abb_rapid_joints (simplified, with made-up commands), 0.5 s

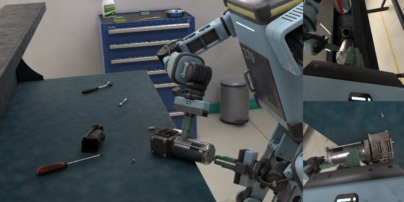R joints 82 11 -90 113 -138 81 55, 372 83 85, 31 31 -90, 72 -69 2, 0. L joints -10 42 -36 110 16 28 66, 270 131 2, 71 -70 2, 26 24 -93, 7. Torso joints 468. Base. Camera 655 1385 697, -13 -93 -34, -99 15 -5
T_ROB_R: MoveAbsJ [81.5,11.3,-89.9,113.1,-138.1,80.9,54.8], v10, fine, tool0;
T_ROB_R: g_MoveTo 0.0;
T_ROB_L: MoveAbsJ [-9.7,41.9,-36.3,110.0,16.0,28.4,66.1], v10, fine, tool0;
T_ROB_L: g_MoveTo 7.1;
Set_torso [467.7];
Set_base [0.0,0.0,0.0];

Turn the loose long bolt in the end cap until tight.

T_ROB_R: MoveAbsJ [80.9,11.1,-90.5,111.8,-138.3,80.1,54.5], v20, fine, tool0;
T_ROB_L: MoveAbsJ [-14.1,35.7,-27.2,109.0,-4.9,28.0,36.8], v80, fine, tool0;
T_ROB_L: g_MoveTo 0.0;
Set_base [0.0,-0.1,0.0];
